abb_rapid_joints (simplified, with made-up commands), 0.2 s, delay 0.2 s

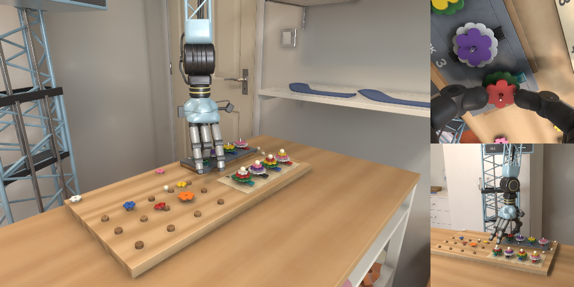R joints -7 72 -7 106 73 6 -12, 612 -1 60, 1 -2 -100, 56 -83 3, 28, tips 0 -28 158, 30 100 174, 0 24 160, -30 105 172. Torso joints 881. Camera 895 -757 373, -28 90 -32, 95 30 -1
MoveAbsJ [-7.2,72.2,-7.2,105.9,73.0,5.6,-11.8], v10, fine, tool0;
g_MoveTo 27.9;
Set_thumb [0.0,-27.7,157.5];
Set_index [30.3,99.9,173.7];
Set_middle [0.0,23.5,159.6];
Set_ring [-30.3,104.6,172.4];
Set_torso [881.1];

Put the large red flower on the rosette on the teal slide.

MoveAbsJ [-6.6,72.5,-6.5,105.6,73.0,5.0,-12.2], v20, fine, tool0;
g_MoveTo 13.4;
Set_thumb [0.0,-25.5,156.3];
Set_index [30.3,99.5,173.9];
Set_middle [0.0,18.5,157.5];
Set_ring [-30.3,110.4,168.0];
